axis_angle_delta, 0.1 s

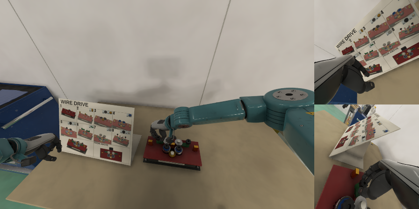R 489 -54 104, 0 1 -100, 71 71 0, 24, tips 15 26 124, 24 65 126, 6 66 125. L 411 371 164, 0 0 -100, -100 1 0, 9, tips 15 -29 125, 15 -64 125, 6 -44 74. Base. Camera 132 -9 598, 79 -9 -61, -11 -99 0

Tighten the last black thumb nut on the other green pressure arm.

right position: 0.0 0.1 -0.1; rotation: -0.04 0.05 -1.00 5.5; gripper: 1.9; thumb: 0.0 0.0 0.0; index: 0.0 -0.4 0.0; middle: 0.0 -0.4 0.0
left position: 0.0 0.0 0.0; gripper: 1.0; thumb: 0.0 0.0 0.0; index: 0.0 0.0 0.0; middle: 0.0 0.0 0.0
base: 0.0 0.0 0.0
